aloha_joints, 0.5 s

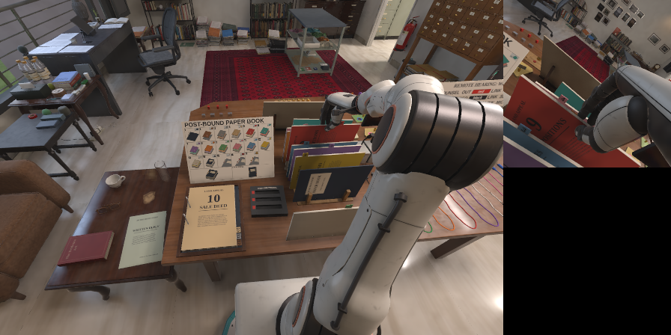R joints 29 19 96 47 37 -84, 722 -223 283, 24 3 -97, 97 9 24, 10, tips 22 51 176, 30 83 179, 5 82 177, -17 83 172, -39 86 155. Torso joints 504. Base. Camera 21 149 802, 68 -5 -73, -8 -100 0
[0.507, 0.337, 1.679, 0.815, 0.647, -1.471, 0.08, 0.022, 0.051, 0.176, 0.030, 0.083, 0.179, 0.005, 0.082, 0.177, -0.017, 0.083, 0.172, -0.039, 0.086, 0.155, 0.504, 0.000, 0.000, 0.000]

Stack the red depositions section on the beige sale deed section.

[0.478, 0.375, 1.604, 0.576, 0.694, -1.260, 0.08, 0.021, 0.050, 0.176, 0.030, 0.083, 0.179, 0.005, 0.083, 0.178, -0.017, 0.084, 0.172, -0.039, 0.087, 0.155, 0.504, 0.000, 0.000, 0.000]
